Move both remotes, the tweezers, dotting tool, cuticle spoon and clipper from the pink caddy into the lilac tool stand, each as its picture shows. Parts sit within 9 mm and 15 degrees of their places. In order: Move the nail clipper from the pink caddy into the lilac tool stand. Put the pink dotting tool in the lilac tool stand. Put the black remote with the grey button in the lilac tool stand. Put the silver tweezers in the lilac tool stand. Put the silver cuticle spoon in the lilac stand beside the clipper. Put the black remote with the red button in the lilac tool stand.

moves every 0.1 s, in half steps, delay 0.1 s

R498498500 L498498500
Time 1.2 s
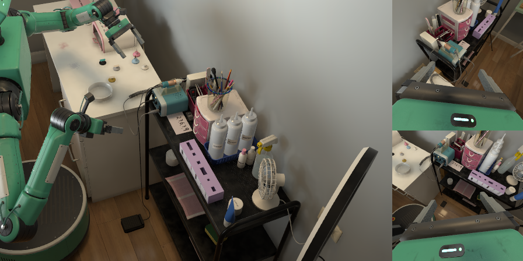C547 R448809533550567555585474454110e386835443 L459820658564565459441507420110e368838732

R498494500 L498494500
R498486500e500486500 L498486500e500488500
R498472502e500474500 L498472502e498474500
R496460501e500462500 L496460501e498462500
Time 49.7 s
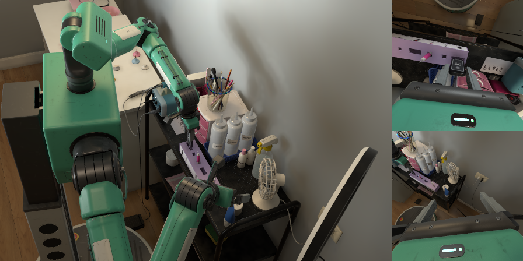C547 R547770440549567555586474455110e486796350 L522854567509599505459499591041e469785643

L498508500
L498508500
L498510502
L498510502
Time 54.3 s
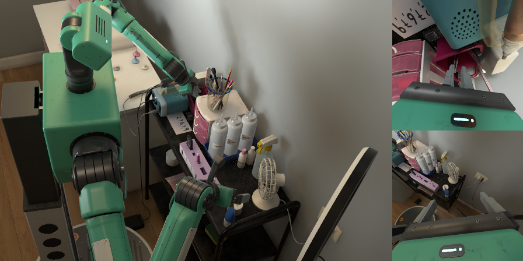C547 R547770440549567555586474455110e486796350 L532859635554582520509471595017e430766657

L502508500
L506518501
L512526500
L514532502498500498500
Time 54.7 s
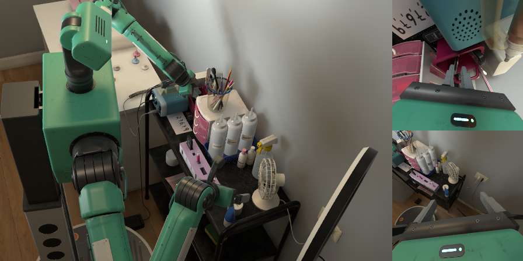C547 R547770440549567555586474455110e486796350 L534862635554582520509471595017e432769657

L516532502
L514528504
L514524504
L513520506
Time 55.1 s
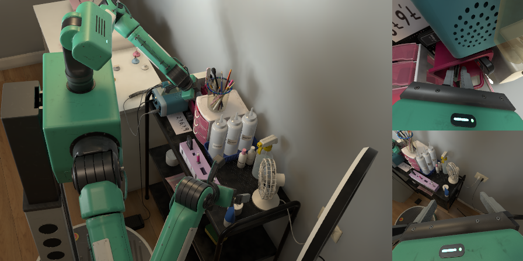C547 R547770440549567555586474455110e486796350 L538870636555582519508472596017e436772656

L510514503
L506508501
L502504500
hold
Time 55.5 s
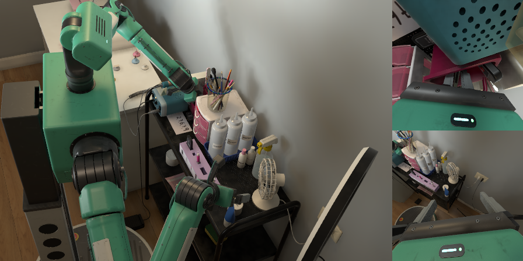C547 R547770440549567555586474455110e486796350 L539873636555582519508472596017e439774655

hold
L498496500500500500483
hold
hold
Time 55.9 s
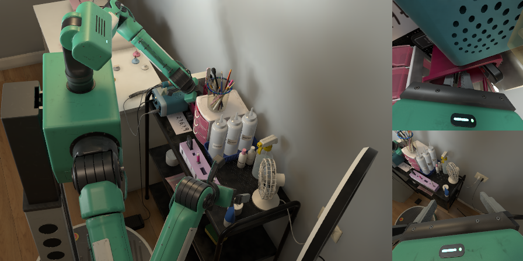C547 R547770440549567555586474455110e486796350 L539872637555582519508472596010e438774655

hold
hold
hold
L496494499494500497500
L494488497486500496500
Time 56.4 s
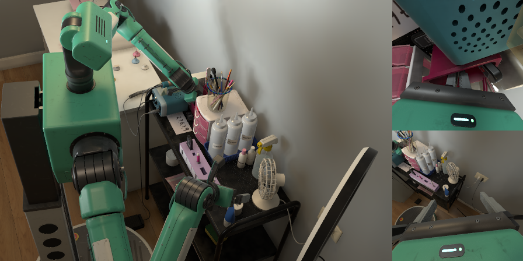C547 R547770440549567555586474455110e486796350 L539872636555582518508474596009e438774655

L490478497485500494500
L487470492485500494500
L483460490486500496500
L484448488490500497500
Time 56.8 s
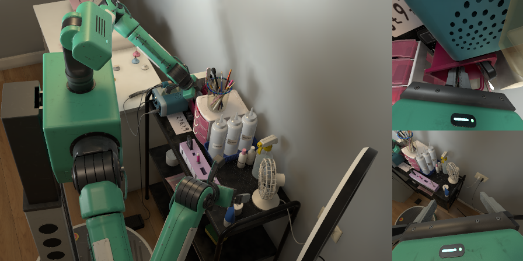C547 R547770440549567555586474455110e486796350 L537868635558581510507483598009e432769656

L487428490
L493414491
L488414486502498502500
L473426474503496507500
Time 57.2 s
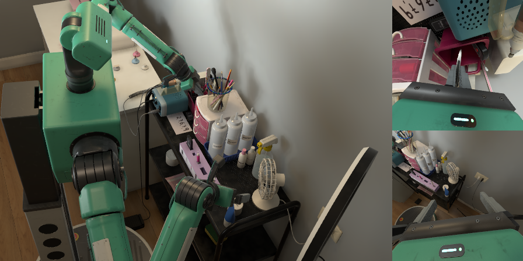C547 R547770440549567555586474455110e486796350 L535850633558581508506486599009e425763657

L446448454506490513500
L423472434509484520500
L418484422509482521500
L425488415505482519500e528504502
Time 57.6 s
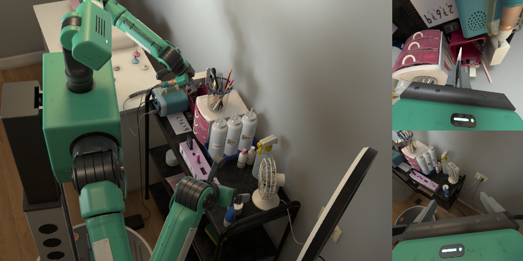C547 R547770440549567555586474455110e486796350 L523842622548586517500481598009e422761657

L443488403498484514500e544514500
L462488396491486509500e557524498
L480490386485488504500e572536494
L497488380480488497500e584536490
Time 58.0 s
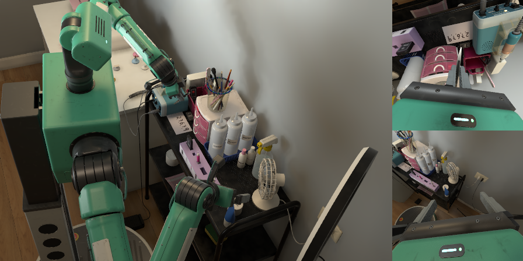C547 R547770440549567555586474455110e486796350 L512839601538590519490484598009e433765657

L506486376479488495500
L511486378479490491500
L512498389482490487500
L516510403489490480500
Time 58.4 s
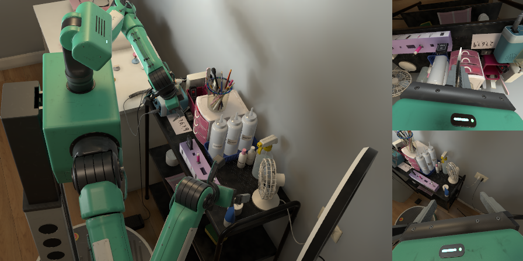C547 R547770440549567555586474455110e486796350 L514837575542590509481499598009e454776652

L521524424498488471500e576574452
L526538443505488464500e562580446
L530548462514488460500e546586444
L530554476518488458500e533584442
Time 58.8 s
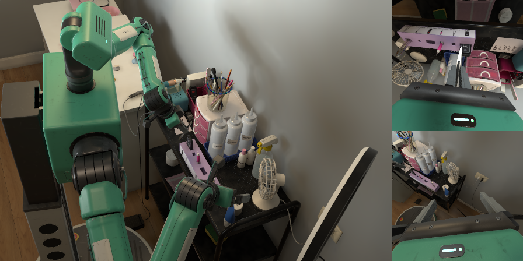C547 R547770440549567555586474455110e486796350 L521845559563576516472503596009e468794641

L525548483518490460500e522570449
L516538490515492468500e514554458
L509526493511494479500
L505516497506498487500
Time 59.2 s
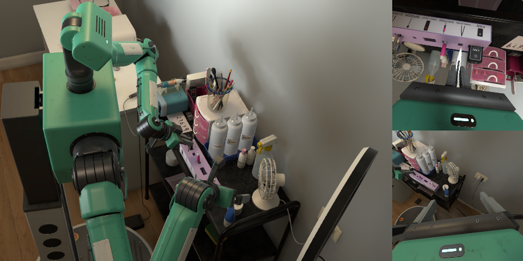C547 R547770440549567555586474455110e486796350 L525853556577558527466501594009e471806631

L502506498
L500500502500500498500
L498498502
hold
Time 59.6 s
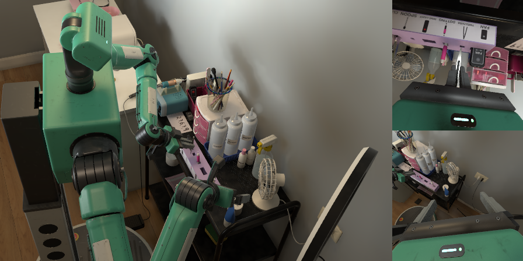C547 R547770440549567555586474455110e486796350 L526854555579554528466500594009e471807630

hold
hold
L497500504
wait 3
L500500502502500498500
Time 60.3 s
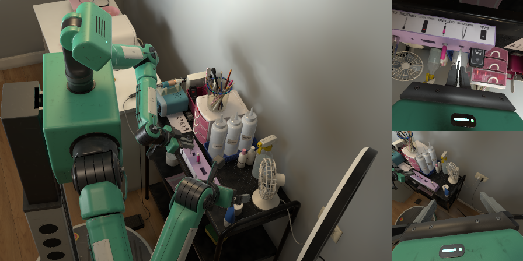C547 R547770440549567555586474455110e486796350 L526855555579555528466500594009e471807631

L503500505503500494500
L505502505505500491500
L505502507506500487500
L505502507506500487500
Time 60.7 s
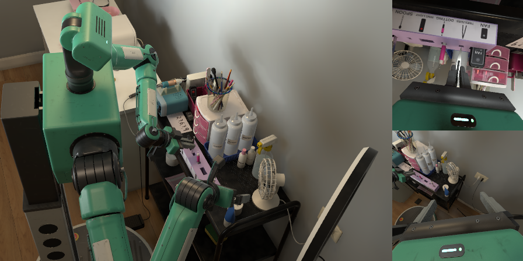C547 R547770440549567555586474455110e486796350 L527855556582548530466499594009e471808630

L505504507506500489500
L503506505503500492500
L500508502501500496500
L500508500e505500497
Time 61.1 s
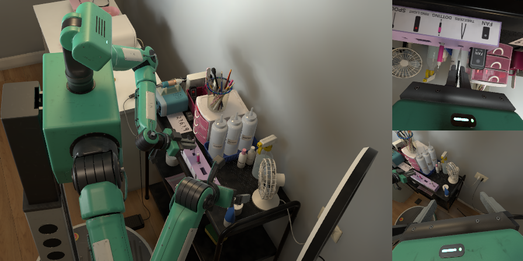C547 R547770440549567555586474455110e486796350 L528857557585543532466499594009e471809629

L500510500e507498497
L498510502
L498510502
L498508502
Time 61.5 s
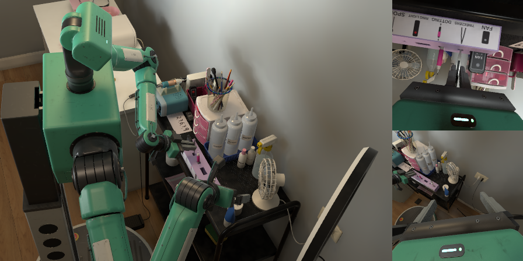C547 R547770440549567555586474455110e486796350 L528859557585543532466499594009e471810629

L498508502
L498510502
L498512500
L498510500
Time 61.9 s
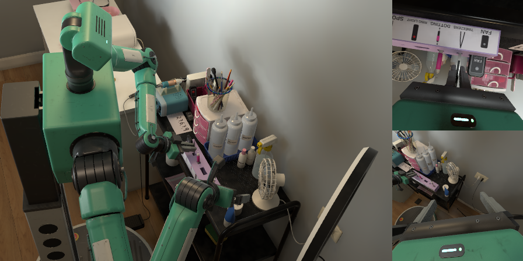C547 R547770440549567555586474455110e486796350 L528862557585543532466499594009e471810628

L498510502
L500510502
L500510502
L498508502
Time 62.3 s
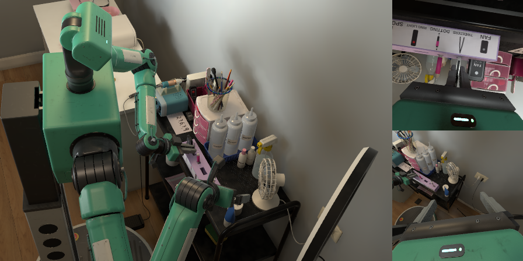C547 R547770440549567555586474455110e486796350 L528864557585543532466499594009e470811628

L498508502
L498510502
L498510502
L498510500e507500497
